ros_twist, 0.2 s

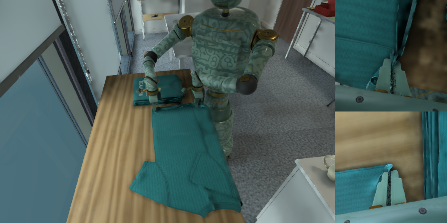R 501 -200 825, 0 0 -100, -72 -69 0, 3. L 322 -4 826, 0 0 -100, -73 -69 0, 5. Base. Camera 1146 435 1617, -57 -47 -68, -60 80 -4

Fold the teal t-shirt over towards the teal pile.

right_twist: {linear: {x: 0.000, y: 0.000, z: 0.000}, angular: {x: 0.00, y: 0.00, z: 0.00}}
right_gripper: {position: 0.005}
left_twist: {linear: {x: 0.003, y: 0.001, z: 0.005}, angular: {x: -0.04, y: 0.07, z: 0.04}}
left_gripper: {position: 0.015}
cmd_vel: {linear: {x: 0.000, y: 0.000}, angular: {z: 0.00}}
